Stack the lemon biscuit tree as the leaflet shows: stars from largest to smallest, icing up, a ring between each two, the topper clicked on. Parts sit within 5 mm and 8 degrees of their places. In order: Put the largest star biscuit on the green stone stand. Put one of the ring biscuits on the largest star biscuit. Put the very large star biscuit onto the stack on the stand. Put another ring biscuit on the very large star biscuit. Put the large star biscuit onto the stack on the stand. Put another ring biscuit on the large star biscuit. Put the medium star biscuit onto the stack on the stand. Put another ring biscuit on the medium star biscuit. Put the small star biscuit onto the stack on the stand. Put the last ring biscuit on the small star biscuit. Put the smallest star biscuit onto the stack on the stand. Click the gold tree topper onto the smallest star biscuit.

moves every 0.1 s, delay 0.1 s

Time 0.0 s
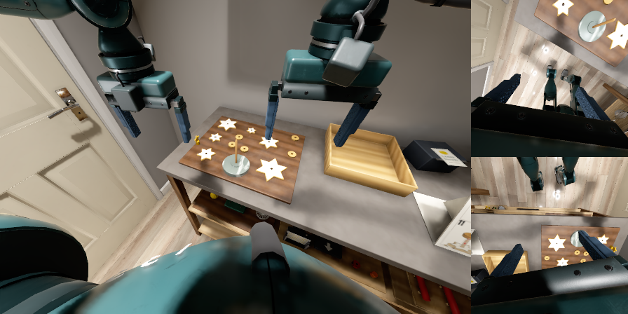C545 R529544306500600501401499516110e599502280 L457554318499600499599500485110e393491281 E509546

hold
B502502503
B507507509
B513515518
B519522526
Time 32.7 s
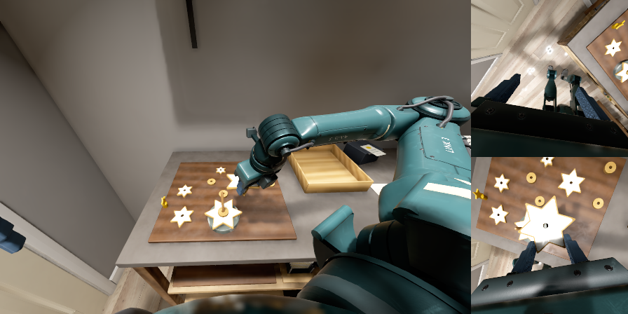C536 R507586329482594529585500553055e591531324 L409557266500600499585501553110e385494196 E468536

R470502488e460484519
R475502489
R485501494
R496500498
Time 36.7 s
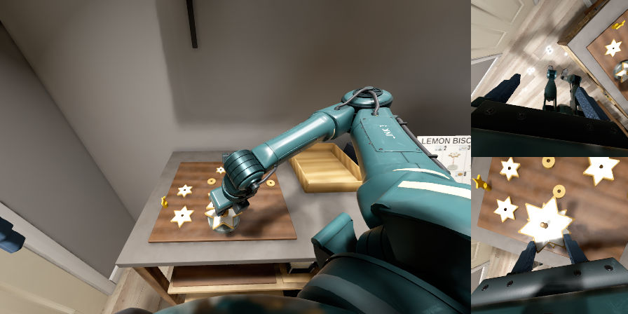C536 R493602322482594529585500553055e569530335 L409557266500600499585500553110e386494196 E468536

R499526499
R500516500
R500509500
hold
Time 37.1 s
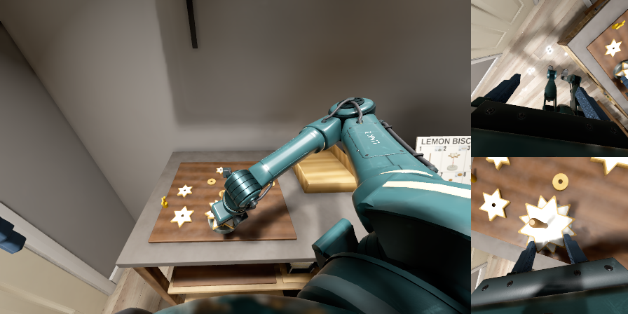C536 R493613322482594529585500553055e566536337 L409558266500600499584500553110e385494196 E468536

R500501500500500500513
hold
hold
hold
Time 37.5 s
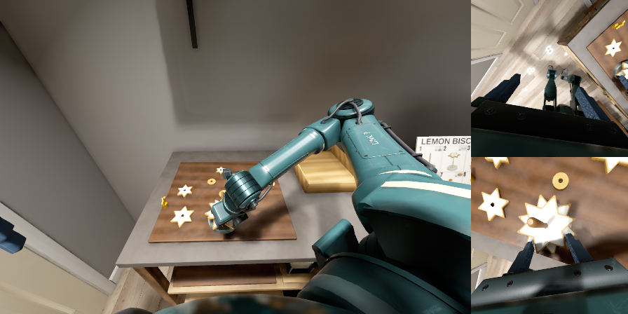C536 R493613322482594529585500553068e566537337 L409558266500600499585500553110e385494196 E468536

hold
hold
R500492500
R500483500
R500468501
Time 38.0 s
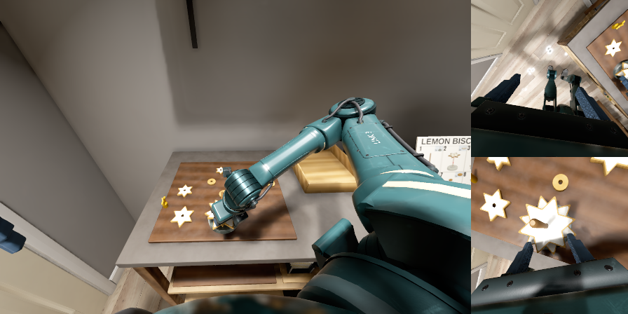C536 R493611322482594529585500553068e567536337 L409558266500600499585500553110e386494196 E468536

R499455504501499501476e511476493
R496448511502498501500e512473492
R493449518503498501500e510477492
R487465533503499502500e505488495
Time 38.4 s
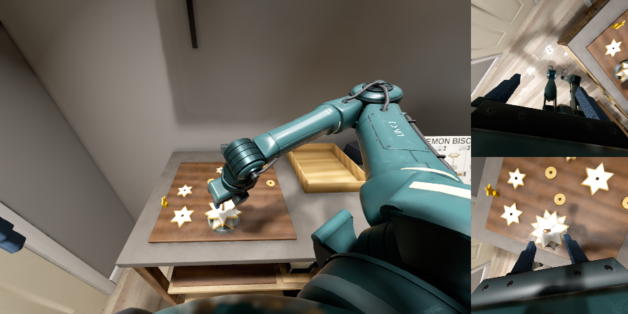C536 R491591326480593531584500554051e571527334 L409558266500600499585500553110e385494197 E468536

R482487547503499502500e499499500
R479508553503498503500e493507504
R479524551504498503500e489512507
R481534548504498503500e485516508
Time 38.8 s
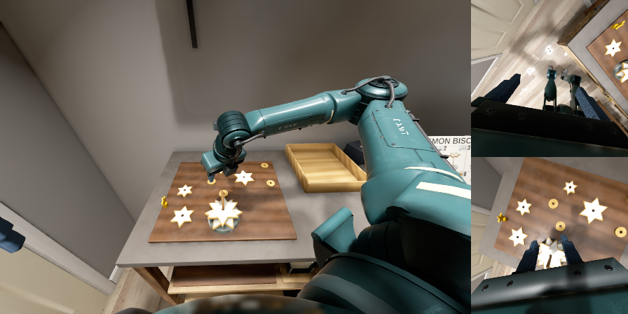C536 R484588345476591534583501556044e571525334 L409557266500600499585500553110e386494196 E468536

R482539546504498503500e483518508
R483541544504499503500
R484542540503499502500
R487540532502499502500
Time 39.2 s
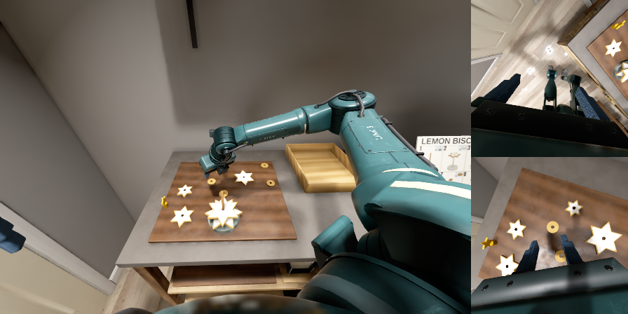C536 R476606367472588539581500558044e561535338 L409557266500600499585500553110e386494196 E468536

R490537523502499502500
R495528513
R498518504
R500510500
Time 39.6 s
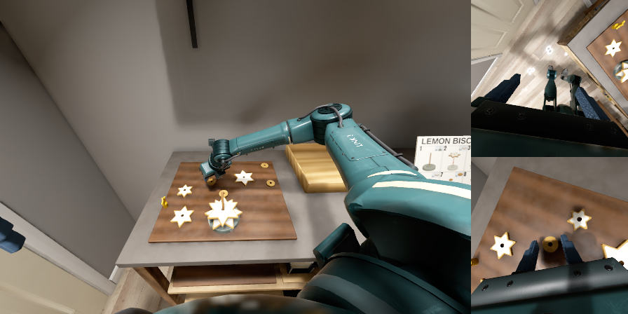C536 R473617374471587540581500559044e557540339 L409557266500600499585500553110e386494196 E468536

hold
hold
hold
hold
R500505499e497498501
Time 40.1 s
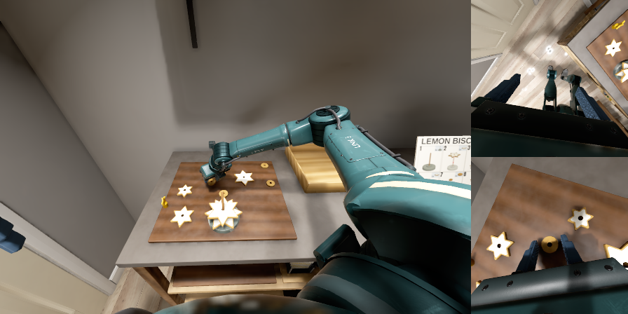C536 R473619374470587540581500559044e557541339 L409557266500600499585500553110e386494196 E468536

R499510499500500500497
R499509500
R500507500500500500497
R500503500
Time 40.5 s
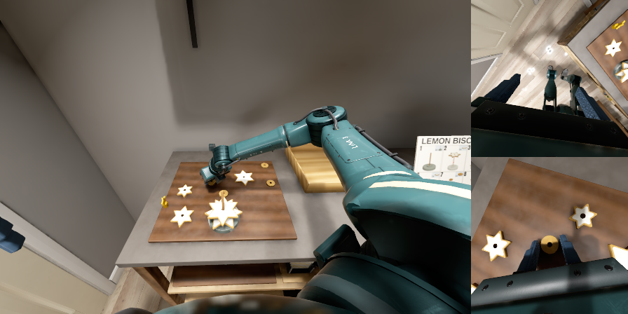C536 R473622374470587540581500559038e556542339 L409557266500600499585500553110e386494196 E468536

R500501500500500500497
hold
R500500500500500500497
hold
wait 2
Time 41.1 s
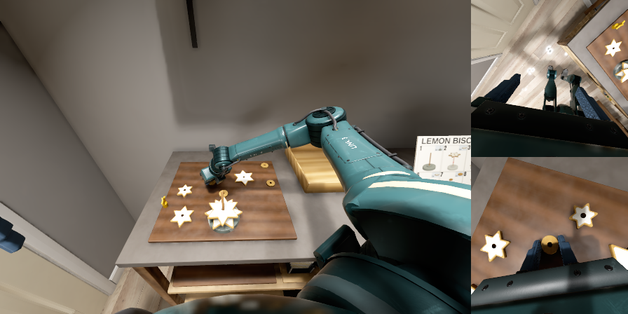C536 R473623374470587540581500559033e555542340 L409557266500600499585500553110e386494196 E468536

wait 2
R500500500500500500497
R500500500500500500496
R500500500500500500509
R500501500500500500497
